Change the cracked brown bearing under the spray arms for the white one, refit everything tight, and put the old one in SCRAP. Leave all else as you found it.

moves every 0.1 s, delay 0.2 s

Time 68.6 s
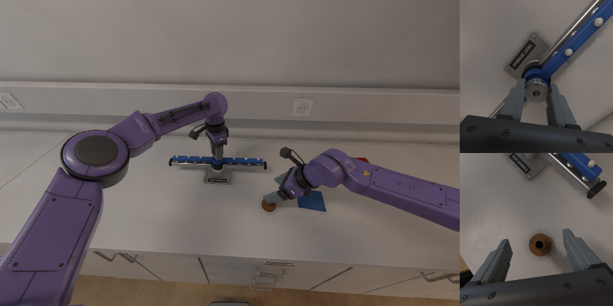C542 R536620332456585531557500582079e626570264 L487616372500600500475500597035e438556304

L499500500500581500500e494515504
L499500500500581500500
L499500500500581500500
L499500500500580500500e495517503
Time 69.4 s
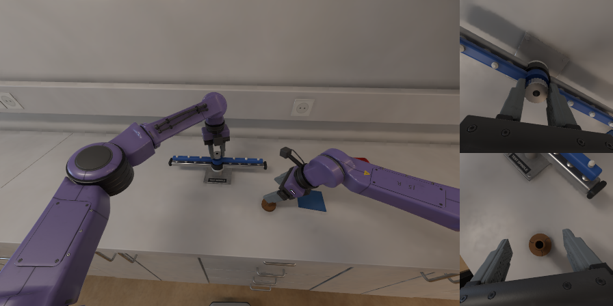C542 R536620332456585531557500582079e626570263 L487616372500600500600500506035e434565306

L498500500500578500500
L498500500500564500500
L498500500500548500500
L498500500500536500500
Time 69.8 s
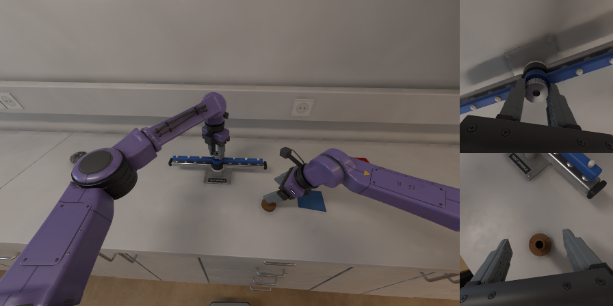C542 R536620332456585531557500582079e626570263 L487616372500600500576500435035e434568306

L498500500500530500500e502507502
L499500500500528500500e503514502
Re500500500 L499499499500526500500e506529502
Re500499500 L499499500500520500500e508532501
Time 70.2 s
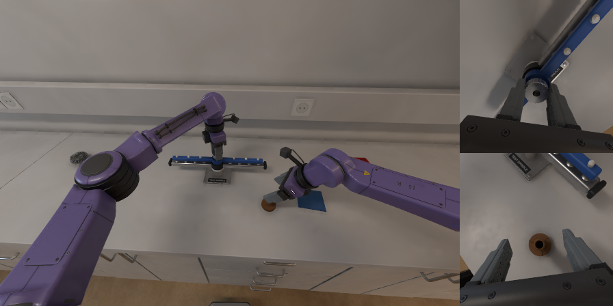C542 R536619332456585531557500582079e625570264 L486616372500600500533500406035e434571307

L499500500500509500510e508528500
L498500500500482500500
L499500500500454500500e500503499
L500500500500433500500
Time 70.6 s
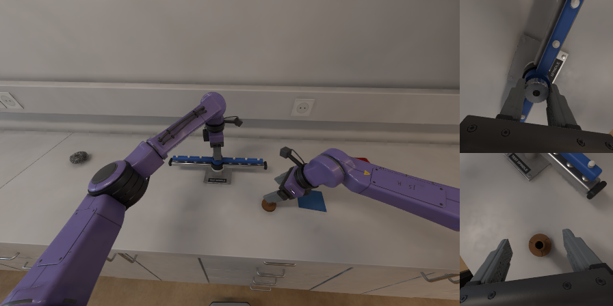C542 R536619332456585531557500582079e626570263 L487616372500600500513500401036e436579307

L500500500500424500500
L500500500500421500500e496489500
L500500499500420500500
L500500499500419500500
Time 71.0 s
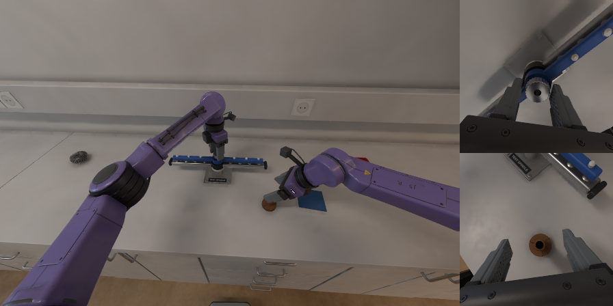C542 R536619332457585531557500582079e626570263 L486616372500600500566500425045e436578307

L500500500500419500500e497488499
L500500500500419500500
L500500500500419500500e499488499
L500500500500419500500
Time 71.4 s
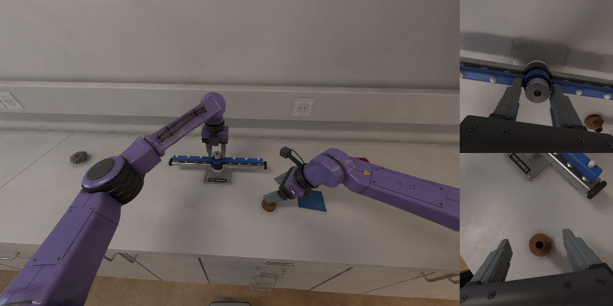C542 R536619332456585531557500582079e626570264 L486616372500600500599500514045e435573307

L500499500500419500500e499488498
L499499500500419500500
L499500500500419500500
L500500500500419500500e501487498
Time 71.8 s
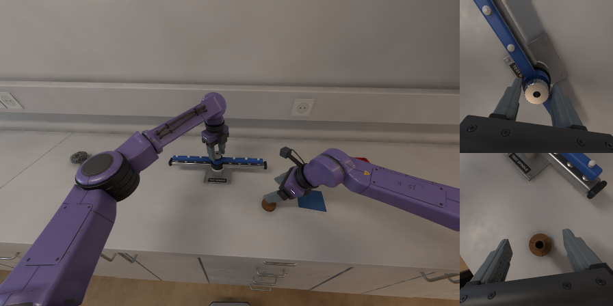C542 R536619332456585531557500582079e626570263 L486616372500600500560500580045e434570307

L500500499500419500500
L500499499500419500500e502487498
L500499500500419500500
L500500500500419500500e503488497
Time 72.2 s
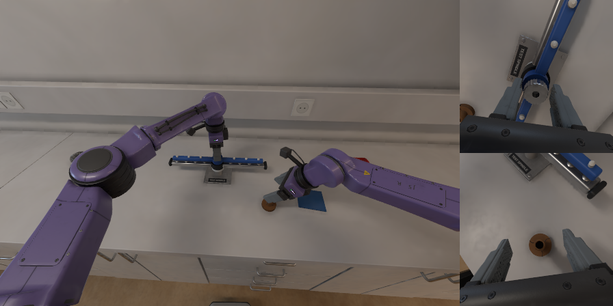C542 R536619332457585531557500582079e626570264 L486616372500600500476500597045e434565306

L500499500500419500500
L500500500500419500500
L500499500500419500500e505488497
L500500500500419500500
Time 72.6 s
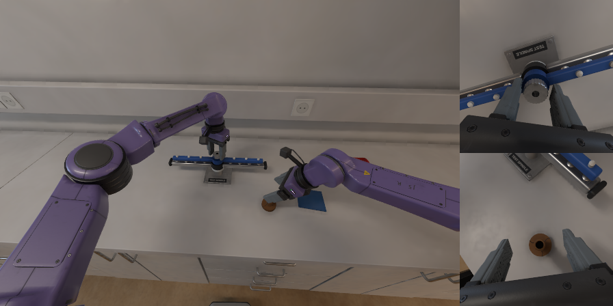C542 R536619332456585531557500582079e626570264 L486616372500600500409500542045e436561305

L500500500500419499500
L499499500500419500500e506487496
L499500500500419500500
L500499500500420500500
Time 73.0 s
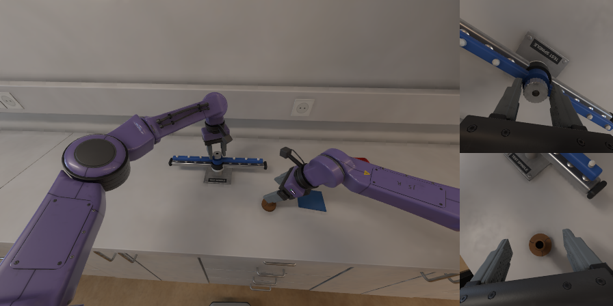C542 R536619332456585531557500582079e626570263 L486616372500600500410500456045e437557304

L500500500500422500500e507487494
L500499500500432500500
L500500499500443500500
L500500499500453500500e515485493
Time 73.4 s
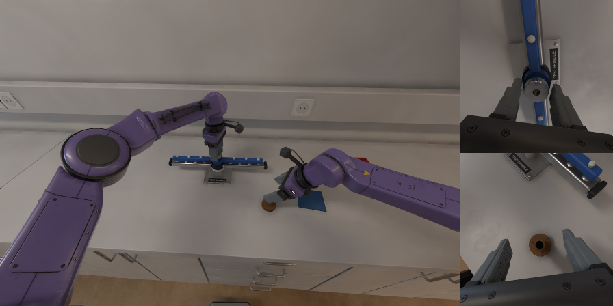C542 R536619332456585531557500582079e626570263 L486616372500600500487500401045e441552302

L500500499500460500500e528478487
L500499500500472500500
L499498501501484500500
L499498502
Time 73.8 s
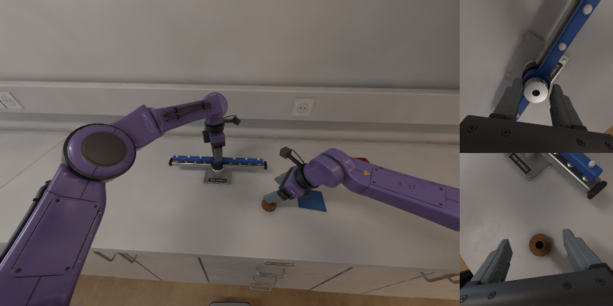C542 R536619332457585530557500582079e626570263 L487617371500600499538499408045e447546299

hold
hold
hold
hold
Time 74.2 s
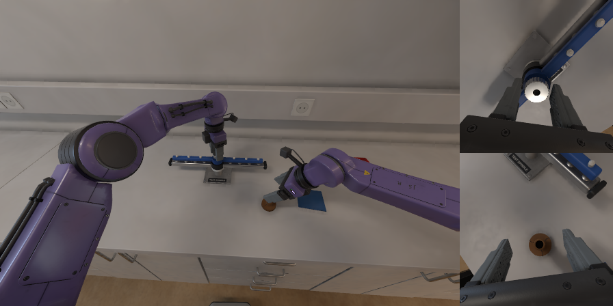C542 R536619332457585531557500582079e626570263 L486616372500600500547500412045e448545299

hold
L501500500e505499499
hold
L501500500
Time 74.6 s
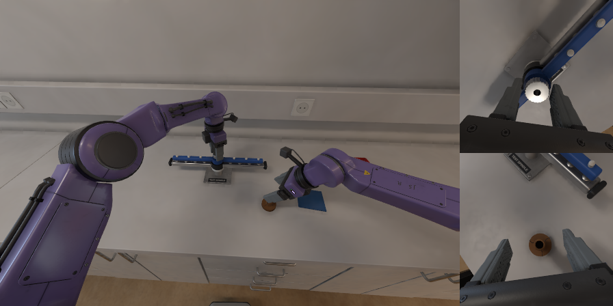C542 R536619332456585531557500582079e626570264 L486616372500600500547500412045e448545299

hold
hold
hold
L500500500500524500460
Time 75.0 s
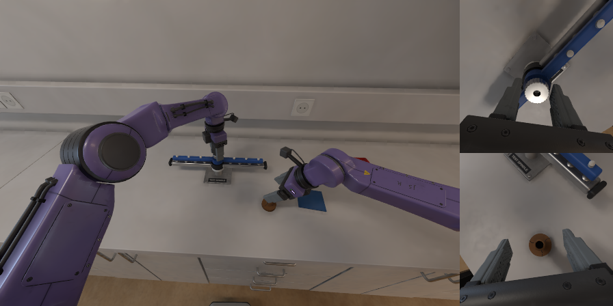C542 R536619332456585531557500582079e626570264 L487616372500600500547500412045e449545298

L500500500500549500460
L500500500500569500465
L500500500500577500500e486508506
L500500500500579500500
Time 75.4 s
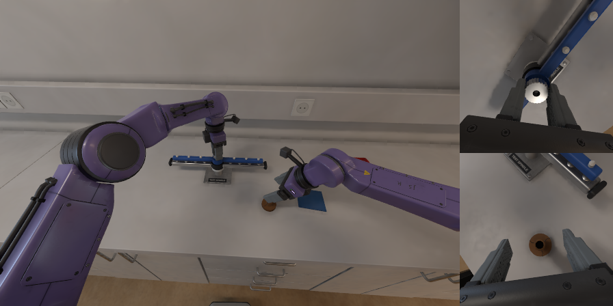C542 R536619332456585531557500582079e626570264 L487616372500600500529500404035e449545299

L500500500500580500500
L500500500500580500500e486511506
L500500500500581500500
L500500500500581500500
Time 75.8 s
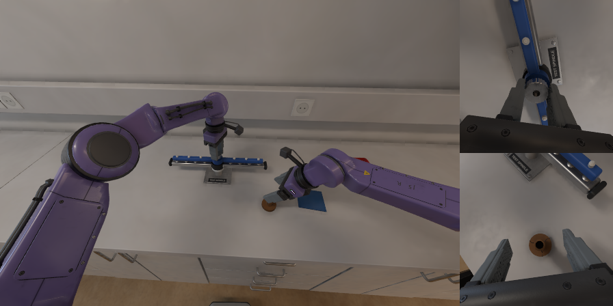C542 R536620332456585531557500582079e626570263 L487616372500600500447500415035e445548301

L500500500500581500500
L499500500500580500500e489513505
L499500500500580500500
L499500500500580500500
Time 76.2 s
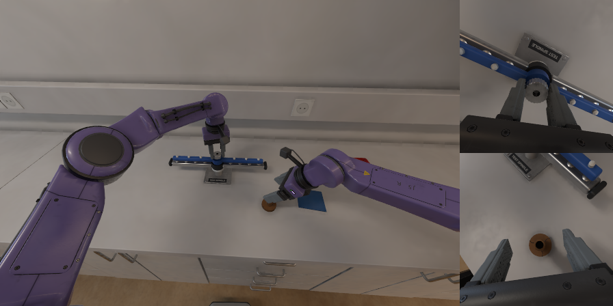C542 R536620332456585531557500582079e626570263 L487617372500600500401500488035e441551302

L499500500500580500500e492514505
L499500500500580500500
L500500500500581500500
L500500500500581500500e494515504
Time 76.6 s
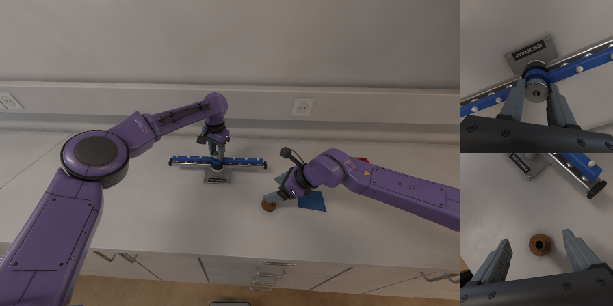C542 R536619332456585531557500582079e626570263 L487616372500600500428500569035e438555304

L499500500500581500500
L499500500500580500500
L499500500500580500500e495515503
L499500500500580500500
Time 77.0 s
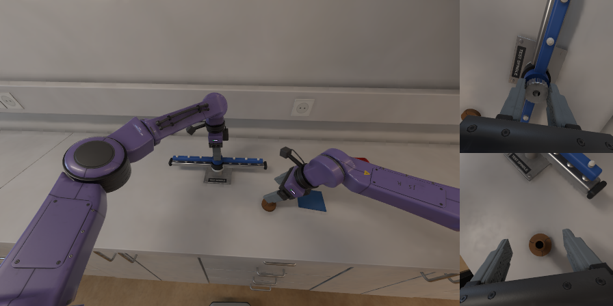C542 R536619332456585531557500582079e626570263 L487616372500600500508500600035e436560305

L499500500500580500500
L499500500500581500500e498516503
L499500500500581500500
L499500500500581500500
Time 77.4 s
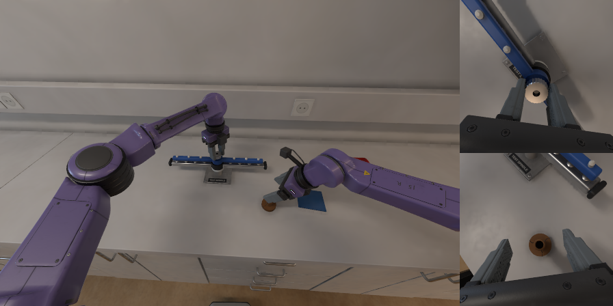C542 R536620332456585531557500582079e626570263 L487617372500600500582500558035e435564306

L500500500500580500500e501515502
L500500500500580500500
L500500500500578500500
L500500500500565500500
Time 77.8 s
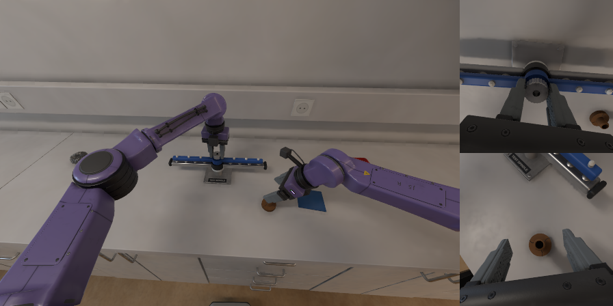C542 R536620332456585531557500582079e626570264 L487617372500600500593500463035e434570307

L499500500500550500500e501509501
L499500500500538500500
L499500500500532500500
L500499500500531500500e504514501
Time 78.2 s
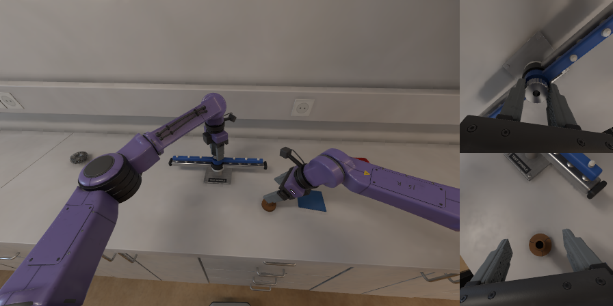C542 R536620332456585531557500582079e626570264 L487617372500600500552500414035e435572307

Re500499500 L500499500500526500500e506524501
L500500500500518500510e508525500
Re500502500 L500500500500495500500e506517499
L500500500500465500500e503506500
